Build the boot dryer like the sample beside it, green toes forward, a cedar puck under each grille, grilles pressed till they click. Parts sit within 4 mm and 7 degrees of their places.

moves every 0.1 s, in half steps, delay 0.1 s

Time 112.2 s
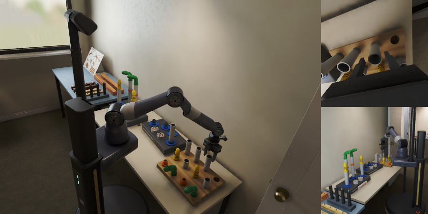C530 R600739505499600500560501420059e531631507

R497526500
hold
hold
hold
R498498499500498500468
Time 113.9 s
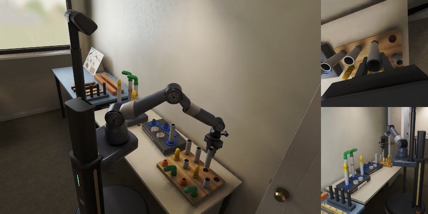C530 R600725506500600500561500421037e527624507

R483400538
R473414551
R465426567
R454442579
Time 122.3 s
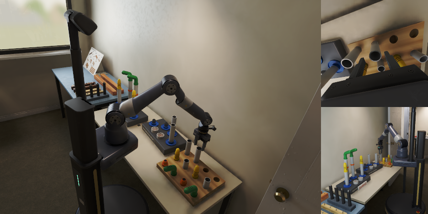C530 R586732525500600500560500420059e523618518

R498550499
R497526500
hold
hold
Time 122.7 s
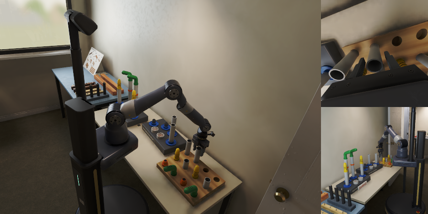C530 R586744524499600500560500420059e527625518

R500498500501500498468
hold
hold
hold
hold
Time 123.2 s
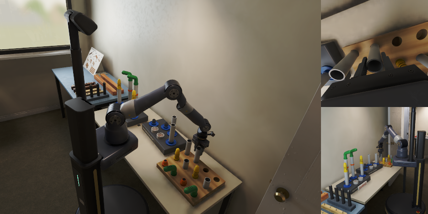C530 R586744524500600501560500420038e527625518

hold
R497494500
R497466500
R498436499
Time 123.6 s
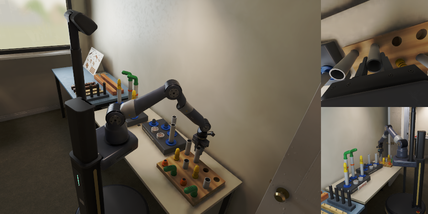C530 R586743524500600500560500420037e527625518

R497422500
R497420503
R496410510
R493402517
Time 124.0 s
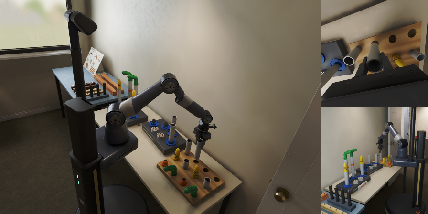C530 R586726525500600501560500420037e521616517

R484400531
R477406544
R471416560
R466428569499500502500
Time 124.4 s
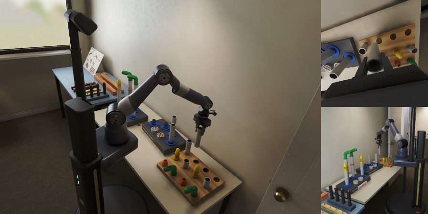C530 R582705533500600501560500420037e512604520

R461434578
R458440581
R454446579
R451448580
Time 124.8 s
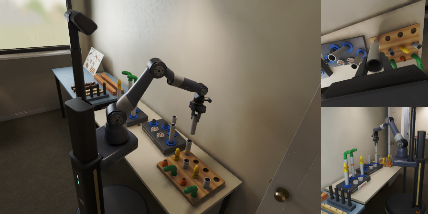C530 R574691550500600500560500420037e502598526

R450450581
R447454581
R443460583500502500500
R442468584500506500500
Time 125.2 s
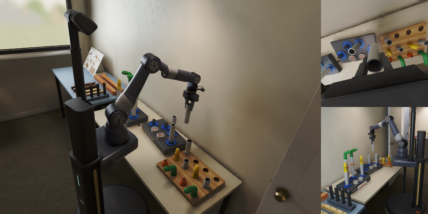C530 R563681568500600500560500420037e494593532

R440480586500506500500
R440494583500506500500
R437506583502506501500
R439518582502506501500
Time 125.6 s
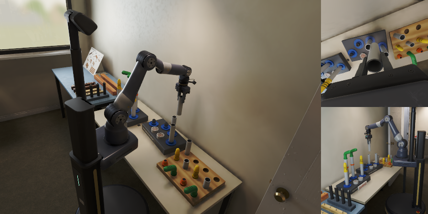C530 R550678588500600499556499417037e487592538

R440530580501506498500
R441544576501506498500
R449562564
R459576552502502501500
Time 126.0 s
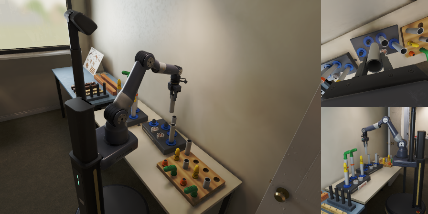C530 R537686606500600500553499415037e484594547

R471582536
R483580520
R492568506
R494552500
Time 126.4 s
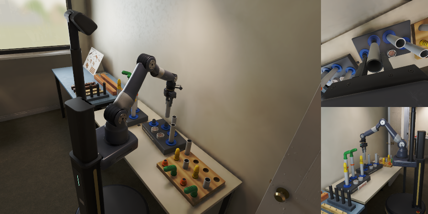C530 R532704613500600500552500415037e486601556

R498526499
R500506497
hold
hold
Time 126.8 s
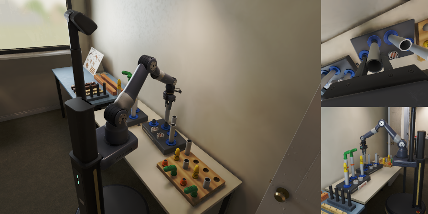C530 R532709613500600500552500415037e488604559

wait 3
R500498497
hold
hold
R498518499
R497536500
R497538500
